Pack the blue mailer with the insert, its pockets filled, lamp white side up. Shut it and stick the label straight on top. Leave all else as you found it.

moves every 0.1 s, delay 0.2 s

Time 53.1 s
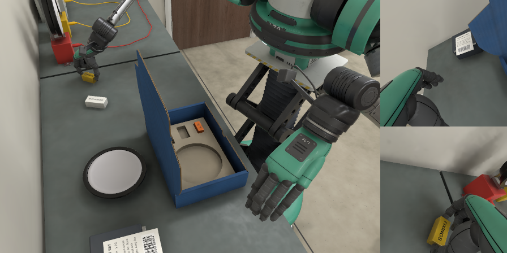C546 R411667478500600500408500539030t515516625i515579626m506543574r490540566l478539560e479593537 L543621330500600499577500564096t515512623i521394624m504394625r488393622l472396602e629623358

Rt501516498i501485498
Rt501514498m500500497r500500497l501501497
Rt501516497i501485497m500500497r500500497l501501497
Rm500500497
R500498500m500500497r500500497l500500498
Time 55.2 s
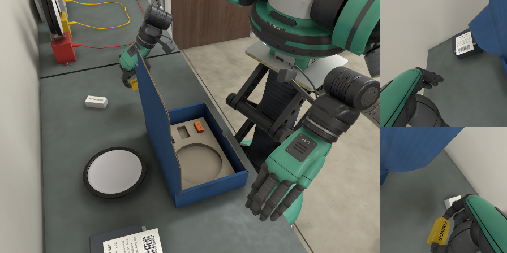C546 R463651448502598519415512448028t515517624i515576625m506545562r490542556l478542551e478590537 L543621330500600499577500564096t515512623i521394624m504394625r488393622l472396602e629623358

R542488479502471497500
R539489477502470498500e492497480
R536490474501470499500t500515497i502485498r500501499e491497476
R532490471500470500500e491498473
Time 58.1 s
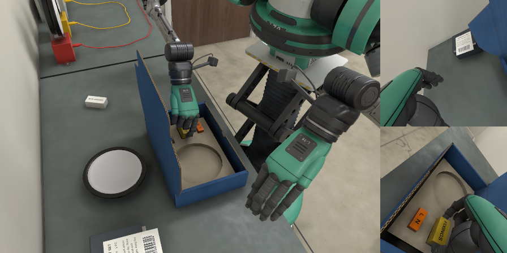C546 R500663408482598504534510407028t514518624i515577625m506545562r490543556l478542551e471600506 L543621330500600499577500564096t515512623i521394624m504394625r488393622l472396602e629623358

R496505501498501492500t501511498i501489498
R496503501499500494500t500504500i500496500
Rt500499500i500501500
Rt500499500i500501500
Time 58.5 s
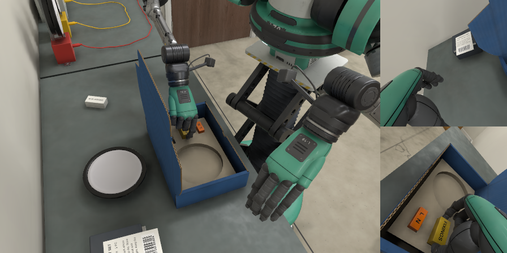C546 R500664408490599503534506406028t514517624i515576625m506545562r490543556l478542551e472601508 L543621330500600499577500564096t515512623i521394624m504394625r488393622l472396602e629623358

Rt500498500i500502500
Rt500498500i500502500
Rt500495500i500505500m500499502r500499501l500499501
Ri500505500m500499506r500499502l500498504
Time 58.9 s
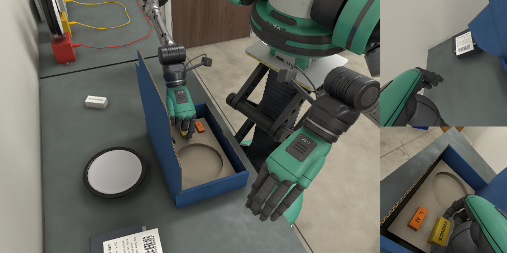C546 R500664408492600502534505406032t514515624i515579626m506545562r490543556l478542551e472601509 L543621330500600499577500564096t515512623i521394624m504394625r488393622l472396602e629623358

Rt501497500i500503500m500500507r500498506l500499503
Rm500500506r500499504l501498503
Rt501500500m500500506l501499505
Rm500499505r500498503
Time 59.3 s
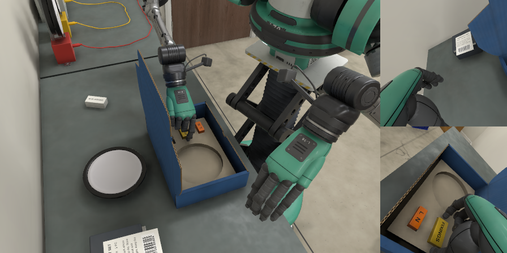C546 R499664408492600502534505406038t514511624i515583626m506544567r490542558l478540554e472601509 L543621330500600499577500564096t515512623i521394624m504394625r488393622l472396602e629623358

Rr500498503
Ri500499500r500499503
Rr500500502l500500501
R500498500
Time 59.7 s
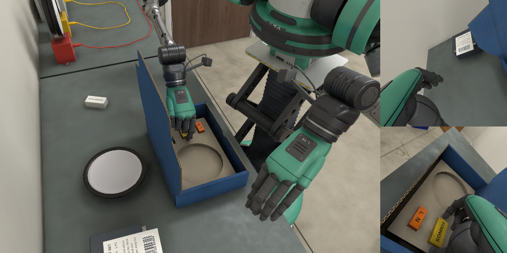C546 R499664408492600502534505406038t515511624i515583626m506543574r490539563l479539559e472601509 L543621330500600499577500564096t515512623i521394624m504394625r488393622l472396602e629623358

R501489500r500501501
R501478500t500503500i500498500r500501501
R500468501t500502500
R500464501t500507500i501493500m500500499r500501500l500500499e497484502
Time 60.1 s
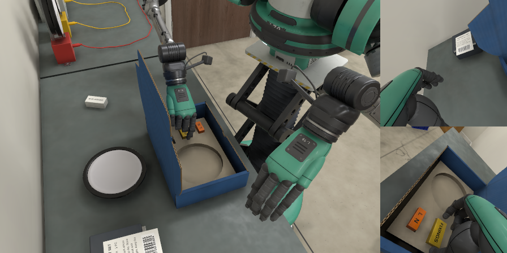C546 R500662408492600502534505406037t515511624i515583626m506543574r490540565l478539560e472601509 L543621330500600499577500564096t515512623i521394624m504394625r488393622l472396602e629623358

R500466500t500503500i500497500m500500501r500500501l501500500e497484501
R500473500t500505500i500495500m500500499r499500500l500500499
R500485500t500499500i500501500m500500501r500500501l501500500
Rt500499500
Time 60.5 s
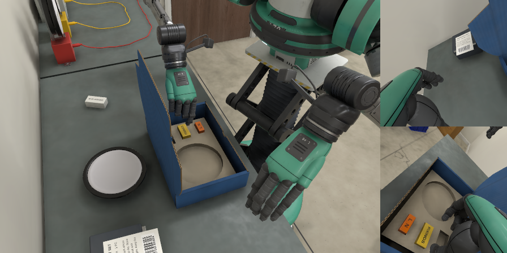C546 R500648408492600502534505406029t515516624i515577626m506543574r490540566l479539559e471595510 L543621330500600499577500564096t515512623i521394624m504394625r488393622l472396602e629623358

hold
hold
B500500499
B498496489
B495490472
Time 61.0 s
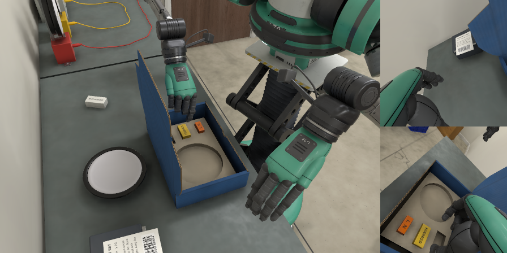C546 R500646408492600502534505406030t515515624i515578626m506543575r490540566l479539559e470594510 L543621330500600499577500564096t515512623i521394624m504394625r488393622l472396602e629623358

B492484456
B492483452
B493486461
B496493480
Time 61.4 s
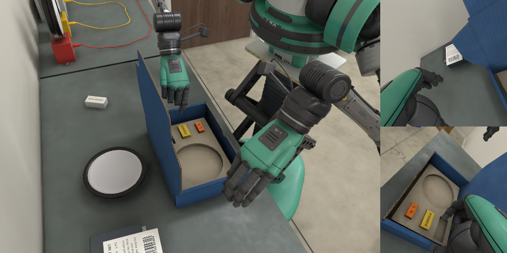C546 R494646420492600504526505404031t515515624i515578626m506543575r490540566l479539559e473594521 L530621338500600500582500557096t515512623i521394624m504394625r488393622l472396602e621623359

hold
hold
hold
hold
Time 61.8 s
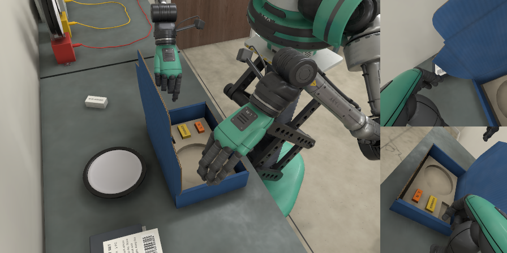C546 R491646429492600503521505402031t515515624i515578626m506543575r490540566l479539559e476594534 L523621345500600499585500552096t515512623i521394624m504394625r488393622l472396602e612623361

hold
hold
hold
hold
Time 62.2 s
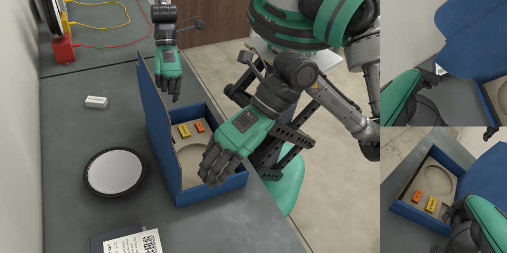C546 R490646429492600503521505402031t515515624i515578626m506543575r490540566l479539559e476594533 L523621345500600499585500552096t515512623i521394624m504394625r488393622l472396602e612623361

R494500513502501499500
R485501528504502498500
R472502537504504497500
R461504536503506496500
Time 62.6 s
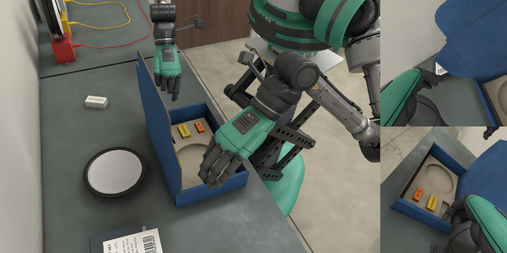C546 R489646432493600505520507402031t515515624i515578626m506543575r490540566l479539559e476593535 L523621345500600500585500552096t515512623i521394624m504394625r488393622l472396602e612623361

R450505527502507497500
R444506516501508498500
R442506505499508498500e499499498
R441507500497508499500
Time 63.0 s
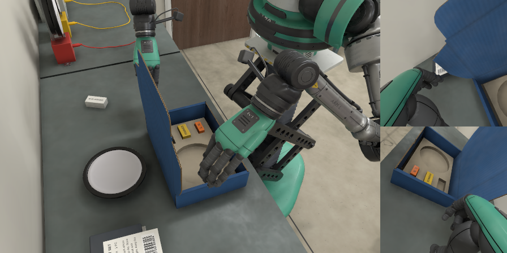C546 R473647445498600509512509401031t515515624i515578626m506543575r490540566l479539559e480592546 L523621345500600499585500552096t515512623i521394624m504394625r488393622l472396602e612623361

R441506497497509500500
R442507498497509501500
R443506497496510501500
R445506498496510501500
